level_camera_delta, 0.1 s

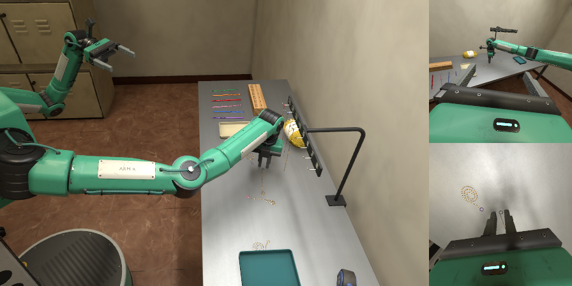R 193 839 824, 0 100 1, 97 0 -26, 18. L -337 509 1018, 86 17 -48, -49 1 -87, 110. Camera 865, 0 66 75, 100 0 0

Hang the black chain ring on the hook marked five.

R501507502500488500500 L500500500500500500500
